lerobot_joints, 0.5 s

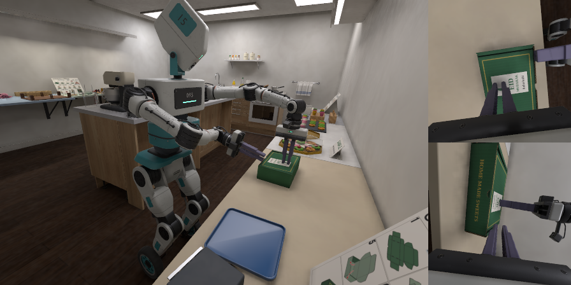R joints 72 1 -107 102 -5 -99 15, 530 72 924, 97 6 -25, 25 2 97, 12. L joints 97 10 -110 42 109 -83 -57, 626 147 904, 0 0 -100, -100 -6 0, 12. Torso joints 337. Base. Camera 803 -749 1290, -52 78 -34, 82 56 4
{"right_j1.pos": 72.1, "right_j2.pos": 1.3, "right_j3.pos": -107.2, "right_j4.pos": 102.5, "right_j5.pos": -5.0, "right_j6.pos": -98.9, "right_j7.pos": 15.2, "right_grip.pos": 10, "left_j1.pos": 97.2, "left_j2.pos": 10.3, "left_j3.pos": -110.0, "left_j4.pos": 42.5, "left_j5.pos": 108.7, "left_j6.pos": -82.9, "left_j7.pos": -56.9, "left_grip.pos": 9, "t1.pos": 337.4, "forward.pos": 0.0, "left.pos": 0.0, "turn_left.pos": 0.0}

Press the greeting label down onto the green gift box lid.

{"right_j1.pos": 76.7, "right_j2.pos": 19.9, "right_j3.pos": -108.1, "right_j4.pos": 117.6, "right_j5.pos": -6.2, "right_j6.pos": -95.1, "right_j7.pos": 15.2, "right_grip.pos": 10, "left_j1.pos": 99.6, "left_j2.pos": 15.7, "left_j3.pos": -112.4, "left_j4.pos": 56.2, "left_j5.pos": 109.1, "left_j6.pos": -79.2, "left_j7.pos": -49.9, "left_grip.pos": 9, "t1.pos": 337.5, "forward.pos": 0.0, "left.pos": 0.0, "turn_left.pos": 0.0}
